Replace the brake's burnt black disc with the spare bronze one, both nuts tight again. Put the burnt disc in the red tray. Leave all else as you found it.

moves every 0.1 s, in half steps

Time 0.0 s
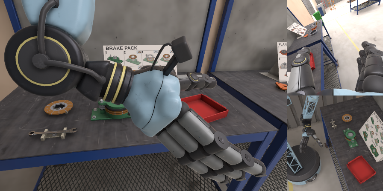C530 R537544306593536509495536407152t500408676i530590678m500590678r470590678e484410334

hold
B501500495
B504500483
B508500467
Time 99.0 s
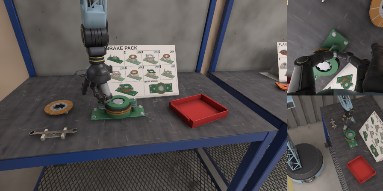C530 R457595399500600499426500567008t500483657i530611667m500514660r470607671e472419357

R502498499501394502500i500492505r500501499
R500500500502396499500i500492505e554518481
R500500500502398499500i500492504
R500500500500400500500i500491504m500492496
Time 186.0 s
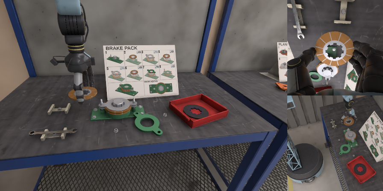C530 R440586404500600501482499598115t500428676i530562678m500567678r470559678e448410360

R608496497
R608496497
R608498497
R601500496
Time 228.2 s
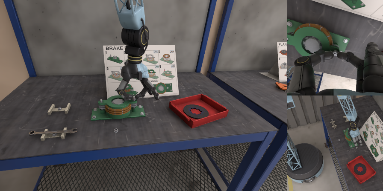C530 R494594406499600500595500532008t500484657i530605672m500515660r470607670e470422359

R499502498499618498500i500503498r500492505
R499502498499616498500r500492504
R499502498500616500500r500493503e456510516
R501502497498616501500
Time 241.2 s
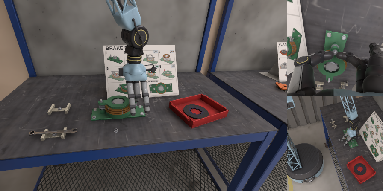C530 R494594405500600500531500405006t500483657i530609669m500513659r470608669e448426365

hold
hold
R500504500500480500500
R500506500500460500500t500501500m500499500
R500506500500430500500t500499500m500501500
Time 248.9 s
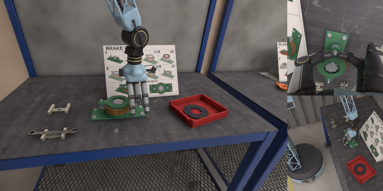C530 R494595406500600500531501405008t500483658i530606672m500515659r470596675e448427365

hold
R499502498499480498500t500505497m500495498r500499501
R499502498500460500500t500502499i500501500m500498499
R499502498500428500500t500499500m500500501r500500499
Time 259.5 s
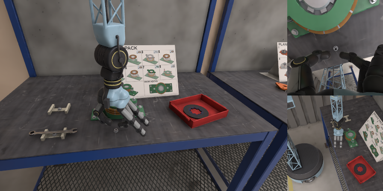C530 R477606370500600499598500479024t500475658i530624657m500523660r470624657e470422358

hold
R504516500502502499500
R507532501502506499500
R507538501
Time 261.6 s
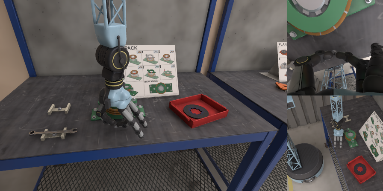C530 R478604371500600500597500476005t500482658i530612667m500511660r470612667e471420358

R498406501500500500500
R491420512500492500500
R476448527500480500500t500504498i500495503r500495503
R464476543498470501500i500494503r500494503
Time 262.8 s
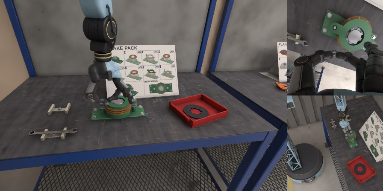C530 R468587384500600501581499559005t500482658i530595676m500511660r470594676e457406356

R500500500500396500500
R502500499500398500500
R500500500500398500500
R500498500500396500500
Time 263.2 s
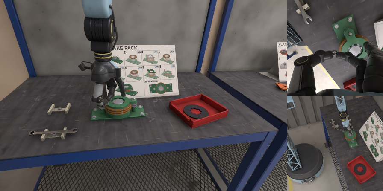C530 R467587384500600500520500598005t500482658i530594676m500511660r470594676e463406355

R500500500500396500500e539502487
R500500500500396500500
R502500499500396500500
R500500500500396500500
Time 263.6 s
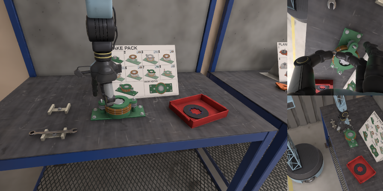C530 R468587384500600500448500585005t500482658i530594676m500511660r470594676e470407352

R500500500502398499500
R500500500502398499500
R500500500500396500500
R500500500500396500500
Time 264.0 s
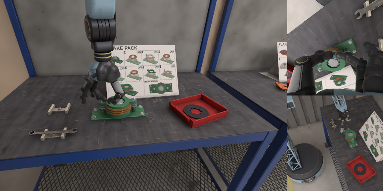C530 R467587384500600501404500528005t500482658i530594676m500511660r470594676e478408350

R502500499500396500500
R497498506500414500500e551516481
R486498517500448500500
R477500529501470502500
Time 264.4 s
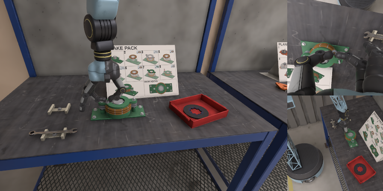C530 R467587385500600500404500472005t500482658i530594676m500511660r470594676e488411346

R467502539501474502500
R465500545502472499500
R464498546502470499500
R466502537500474500500
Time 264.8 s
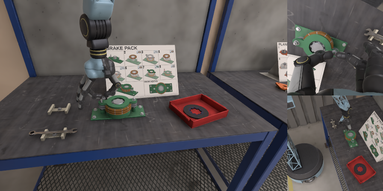C530 R460587394500600501413500451005t500482658i530594676m500511660r470594676e488415348

R477510529500480500500
R488514516
R496518505502496499500
R498512501e502512503
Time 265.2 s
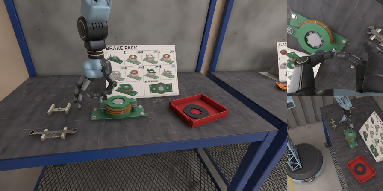C530 R457589398500600501417500444005t500482658i530594676m500511660r470594676e487419350

R500506500e506508499
R503500501500500500500e505502497
hold
hold
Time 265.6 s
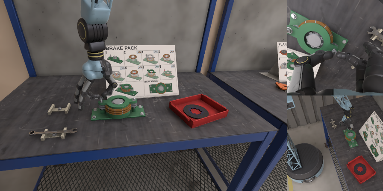C530 R457590398500600501418501443005t500482658i530594676m500511660r470594676e487420350

hold
hold
hold
R498502501
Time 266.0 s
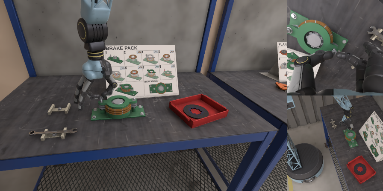C530 R457590398500600501418501443005t500482658i530594676m500511660r470594676e487420350

R499504503
R499508503
R499510503
R500510500
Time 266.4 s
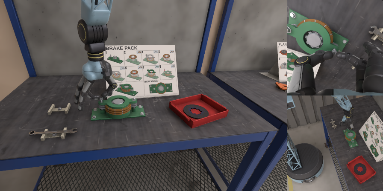C530 R457592399500600501418501443005t500482658i530594676m500511660r470594676e487422351

R499510498
R499510498
R500510500
R500506500
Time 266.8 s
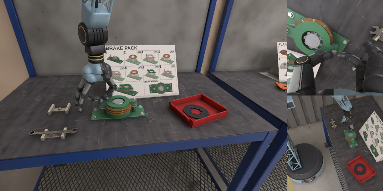C530 R457593399500600501418501443005t500482658i530594676m500511660r470594676e487423351

R500498500
hold
hold
hold
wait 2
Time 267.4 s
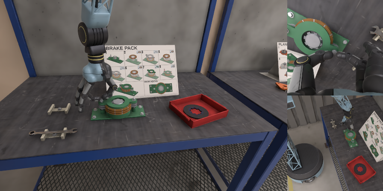C530 R457593399500600501418501443005t500483658i530594676m500511660r470594676e487423351

R502500499498516501500t500506496i500501500
R504500500498536501500m500492497
R504500500498564501500t500507496m500492496
R503500498498586501500
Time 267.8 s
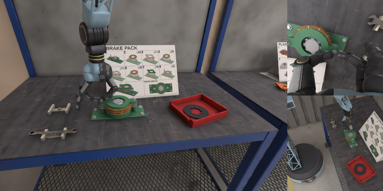C530 R457593399499600500404499471005t500483658i530595676m500512661r470594676e485422352

R503502498500600500500i500499500
R503502498499604498500
R503502496499606498500e450484517
R503502496497606499500
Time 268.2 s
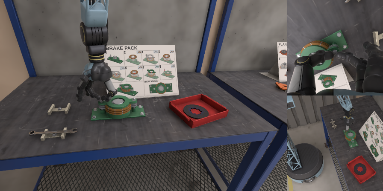C530 R457593399500600500406500534005t500484658i530594676m500513661r470594676e475418355

R503502496498608501500
R503502496497606499500
R502502495499606498500
R502502495499606498500
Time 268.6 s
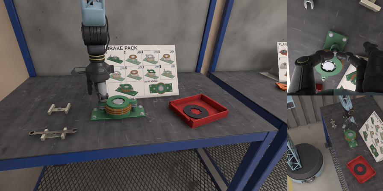C530 R457593399500600500462500593005t500484658i530594676m500513661r470594676e466416358

R502502495499598498500
R502502495500584500500t500503498m500491496
R502506495500540500500t500501499m500496498
R502510495500492500500t500499500m500499500
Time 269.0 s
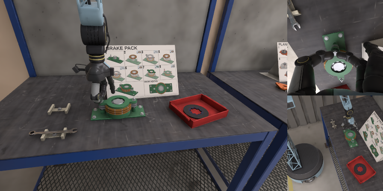C530 R457593399500600501507499600006t500485657i530594676m500513661r470594676e459415360

R502510495498442501500m500501500
R500508496500412500500t500498500
R500506496500396500500m500501500
R500504496500392500500t500496500i500502499m500502500r500502499
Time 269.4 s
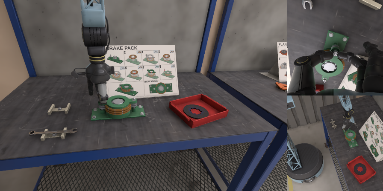C530 R457594399500600500448500585010t500483657i530594676m500517660r470594676e465417359

R499502498500392500500t500494500i500510495m500505500r500510495
R502502499500392500500t500496501i500516492m500505500r500517491
R500500500500394500500i500521488m500503500r500517490
R500500500501394502500t500503500i500521485m500498499r500521485e558518481
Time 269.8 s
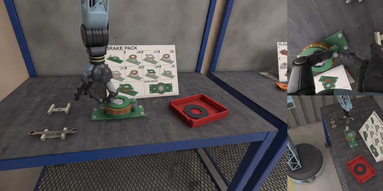C530 R457595398500600499403500526019t500478658i530614666m500521661r470612667e474420356

R499498503503396501500t500506500m500494499e560520480
R503500501503400501500
R500500500500406500500t500504500m500495500
R500502500500416500500t500498500m500495500
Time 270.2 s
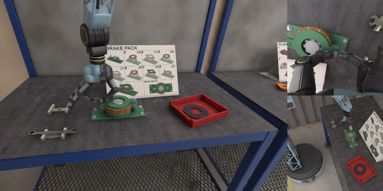C530 R457594399500600499409500458009t500483658i530624657m500515660r470624657e486424352

R498500501500458500500t500499499i500500501m500498499
R500502500500506500500t500501499i500497503m500497498r500497503
R500502500500554500500t500502499i500494505r500495504
R500500500500584500500t500503499i500493506m500496498r500494505
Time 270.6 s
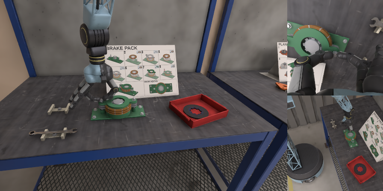C530 R457595399500600500405500468008t500483657i530620660m500514659r470621661e486424352

R498500501500600500500i500492506r500494505
R500500500500604500500i500492506r500493505e456484516
R500500500500604500500i500493505
R500500500498606501500i500494504m500495498r500496503
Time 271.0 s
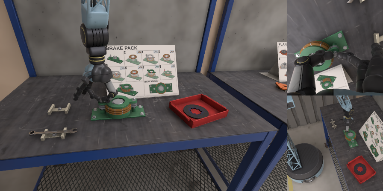C530 R457594399499600500408499539008t500484657i530612667m500515659r470613666e476420355

R500500500497606499500i500495503r500495503
R502502499497606499500i500495503m500494498r500494504
R502502499499604498500t500503499i500495503m500493497
R502502499500604500500i500494503r500494504
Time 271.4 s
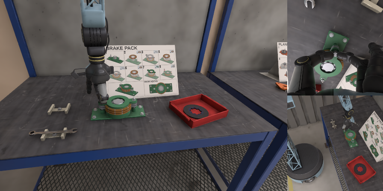C530 R457594399500600500460500591007t500484657i530606671m500515660r470607670e466417358

R501502497500598500500i500494503m500492497r500494503
R501502497498588501500t500503499i500495503r500495503
R503502496497560499500i500496502m500492496r500496502
R503502496499528498500i500497502r500495502
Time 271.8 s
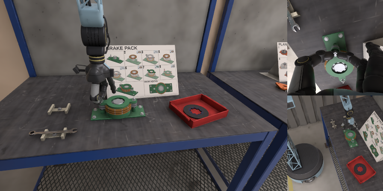C530 R457594399500600500512500599007t500485657i530600674m500515660r470601673e459416360

Rr500497501
R501502497500498500500t500501500i500501500m500495498r500500499
Ri500504498r500505498
R501502497500492500500i500503498m500496499r500503499
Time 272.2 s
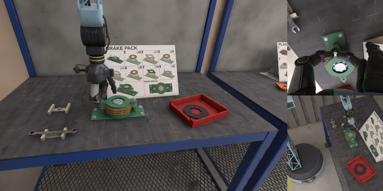C530 R457594399500600500513500599007t500485657i530601673m500515660r470602673e458416360

R501504497500478500500t500501500i500499500m500499500r500499501
R499504498500458500500t500499500i500497501m500501500r500496502
R499504498501428502500
R500502500501404502500t500498500i500499501m500501500
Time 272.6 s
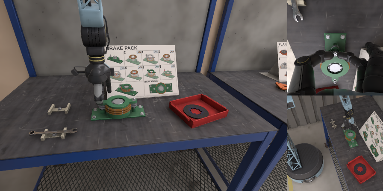C530 R457594399500600500486500599008t500484657i530599674m500516660r470599674e460417360

R502502499500392500500t500498500m500501500
R502502499500390500500t500496500m500504500e556512485
R499500498500392500500
R500500500500394500500i500501499r500501499
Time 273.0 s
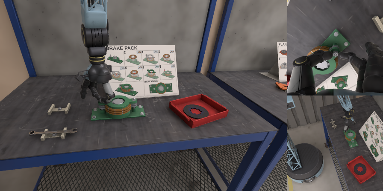C530 R457595399500600500416500555016t500480657i530599675m500520660r470599674e471419357

R500500500500394500500t500498500i500513492m500501500r500513492
R500500500500396500500t500503501i500526482m500498500r500526482
R500498500501398502500t500505501m500495500r500523484
R500498500501402502500i500513490e557522479
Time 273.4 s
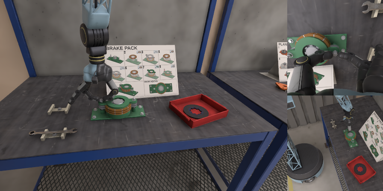C530 R457594399500600500401500484011t500483658i530623659m500517660r470622659e481422354

R500500500501408502500t500504500m500495500
R500500500500426500500t500498500m500495500
R498502501500472500500t500499500m500499500
R500502500500520500500t500501499i500498502m500497498r500498502
